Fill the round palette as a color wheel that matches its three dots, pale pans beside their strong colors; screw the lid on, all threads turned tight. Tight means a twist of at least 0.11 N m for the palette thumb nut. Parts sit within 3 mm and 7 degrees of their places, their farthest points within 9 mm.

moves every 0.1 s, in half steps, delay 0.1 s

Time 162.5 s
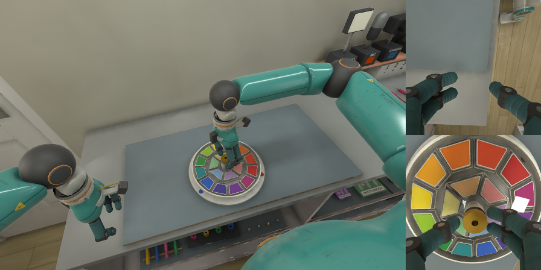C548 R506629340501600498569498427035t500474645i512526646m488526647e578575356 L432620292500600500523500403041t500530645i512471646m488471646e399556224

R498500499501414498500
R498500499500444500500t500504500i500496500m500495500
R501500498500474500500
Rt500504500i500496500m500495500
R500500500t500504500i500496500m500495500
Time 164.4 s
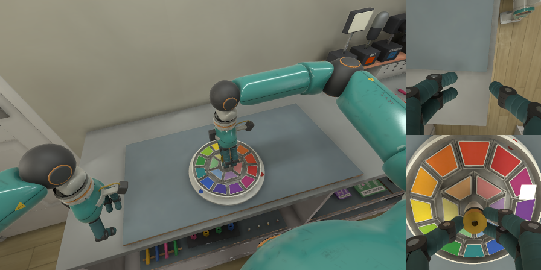C548 R506629340500600498508498400022t500481645i512520646m488518647e579574356 L432620292500600500523500403041t500530645i512471646m488471646e399557224

R502500501497618500500e506488499
R502500501497618500500
R503500500500618500500
R501500498500618500500
R501500498498618499500
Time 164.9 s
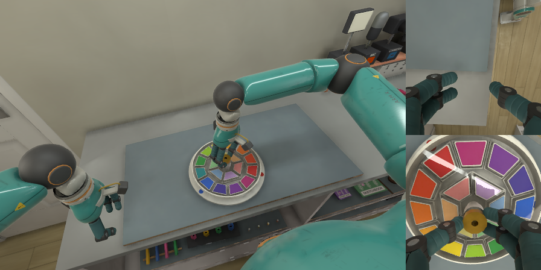C548 R506629340497600500415498447022t500481645i512520646m488518647e581572356 L432620292500600500523500403041t500530645i512471646m488471646e399556224

R501500498498616499500e503488500
R501500498498616499500
R501500498498618499500
R500500497500618500500
R498500499500618500500e494488498
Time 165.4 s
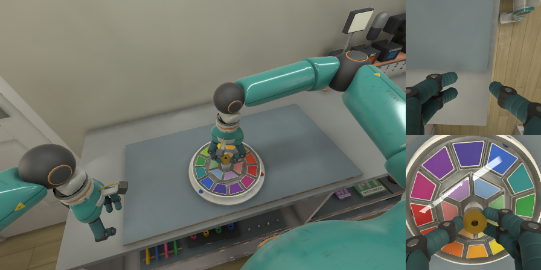C548 R507629339498600502413497549022t500481645i512520646m488518647e580570356 L432620292500600500523500403041t500530645i512471646m488471646e399557224

R498500499500618500500
R498500499498618499500
R498500499498618499500e496492499
R498500499500618500500
R498500499500618500500
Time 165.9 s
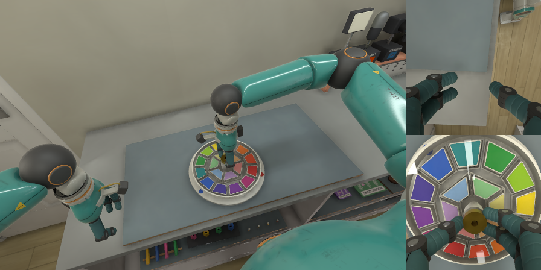C548 R506629339501600503503497600022t500481645i512520646m488518647e578567355 L432620292500600500523500403041t500530645i512471646m488471646e399557224

R497500500500616500500e494490498
R497500500500606500500
R497500500500586500500
R499500502500556500500
R500500500500526500500
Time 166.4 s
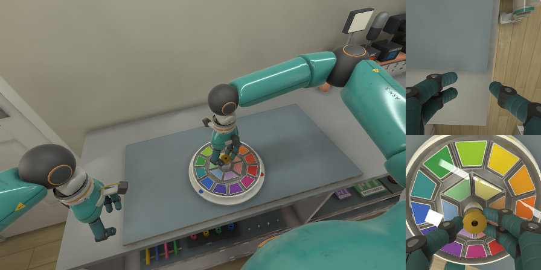C548 R506629339502600502577497564022t500480645i512520646m488518647e577566355 L432619292500600500523500403041t500530645i512471646m488471646e399557224

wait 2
Rt500510496i500492497m500492497
Rt500503499i500497499m500497499
Rt500499500i500501500m500501500
Rt500498500i500502500m500502500
Rt500497500i500503500m500503500
Rt500496500i500504500m500504500
Rt500496500i500504500m500506500
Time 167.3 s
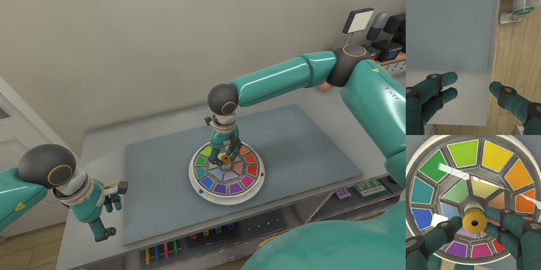C548 R506629339502600502579497561029t500477645i512524646m488521647e577566355 L432620292500600500523500403041t500530645i512471646m488471646e399557224

Ri500502500m500504500
hold
Rt500499500
R500500500500496500500
R500500500500472500500
R500500500500446500500e504500501
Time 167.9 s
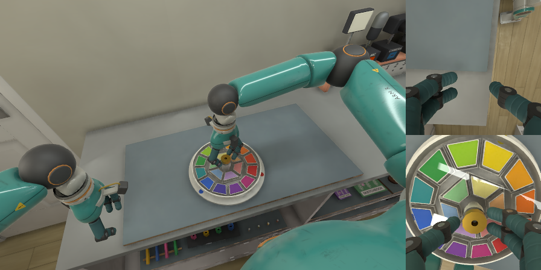C548 R506629339502600502577497564035t500474645i512526647m488525647e577566355 L432620292500600500523500403041t500530645i512471646m488471646e399557224

R501500498500416500500
R503500500500394500500
R503500500500384500500e510506503
R502500501500384500500
R502500501500384500500
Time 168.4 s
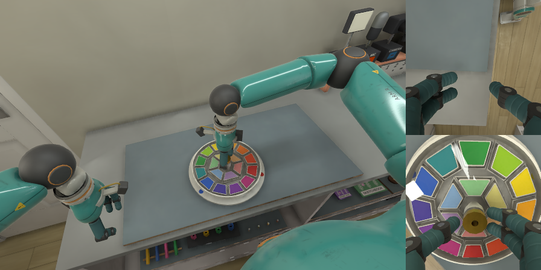C548 R506629339501600503500497600035t500474645i512526647m488525647e578567355 L432620292500600500523500403041t500530645i512471646m488471646e399557224

R502500501500382500500e510510503
R502500501502382501500
R502500501502382501500e509506501
R500500503500382500500
R499498504500382500500
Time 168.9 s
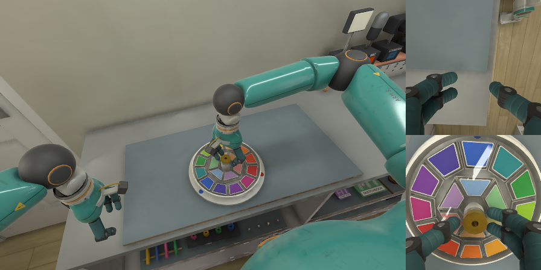C548 R507629339498600502412497547035t500474645i512526647m488525647e580570356 L432620292500600500523500403041t500530645i512471646m488471646e399556224

R500500503500382500500e504504501
R499502502500382500500
R499500502502382501500
R499500502502382501500
R499500502500382500500e497504500
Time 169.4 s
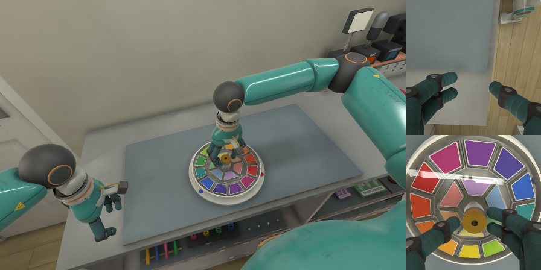C548 R506629340497600499424497435035t500474645i512526647m488525647e581573356 L432620292500600500523500403041t500530645i512471646m488471646e399556224

R497502500500384500500
R497500500502384501500
R498500499502382501500
R497500498502382501500e493502500
R498500499502382501500
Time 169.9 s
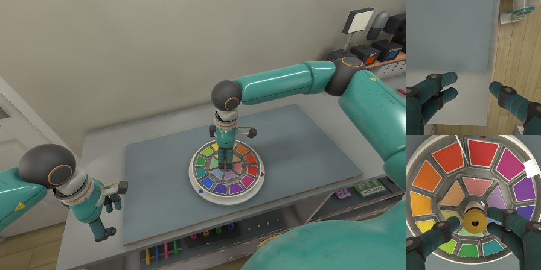C548 R506629340500600497522498402035t500474645i512526647m488525647e579574356 L432620292500600500523500403041t500530645i512471646m488471646e399557224

R498498499500382500500
R498500499500386500500
R498500499502404501500e491500499
R500500497502428501500t500504500i500496500m500495500
R501500498500460500500t500505500i500495500
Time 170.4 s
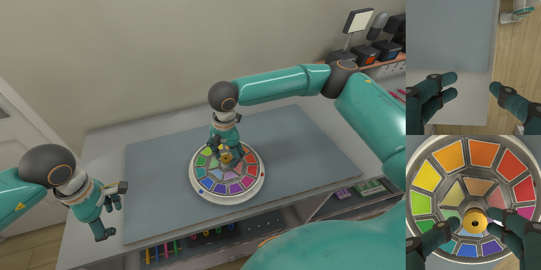C548 R505629340502600498589498454035t500474645i512526647m488525647e577575356 L432619292500600500523500403041t500530645i512471646m488471646e399556224

R500502500500486500500m500494500
Rt500505500i500495500m500494500
R500500500t500499500i500495500m500494500
Rt500502499i500498499m500497499
Rt500508497i500495498m500494497
Rt500514495i500492497m500491496
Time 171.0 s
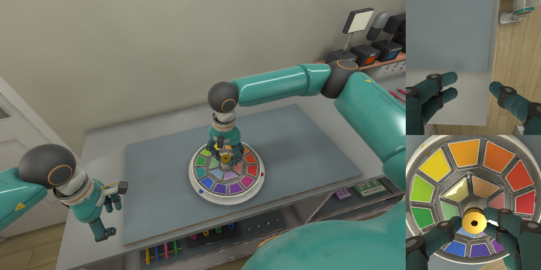C548 R506629340502600499593498465025t500478645i512520647m488519647e577575356 L432620292500600500523500403041t500530645i512471646m488471646e399556224

R499500502500504500500t500514495i500490497m500490496
R499498502500526500500
R500498503500554500500i500489497m500489497
R500498503500584500500e503490500
R502498501500606500500
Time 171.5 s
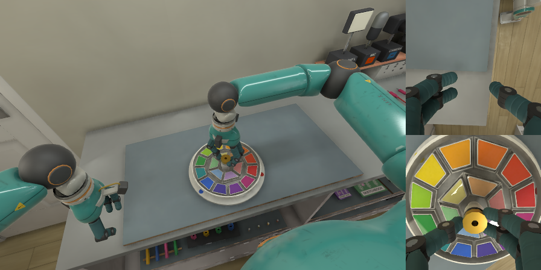C548 R506629340501600498580498441022t500480645i512520646m488519647e578575356 L432620292500600500523500403041t500530645i512471646m488471646e399556224

R502500501498616499500
R502500501498618499500
R502498501498618499500e507490500
R502500501500618500500
R503500500500616500500
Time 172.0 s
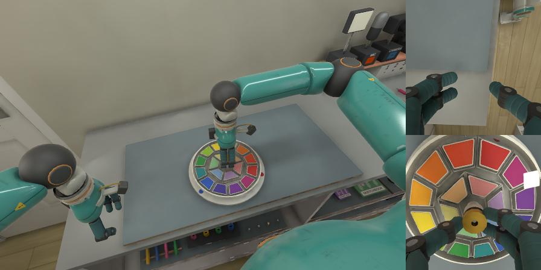C548 R506629340499600497487497401022t500480645i512520647m488518647e580573356 L432620292500600500523500403041t500530645i512471646m488471646e399557224

R503498500498616499500
R503500500498618499500e506486499
R503500500498618499500
R501500498500618500500
R501500498500618500500
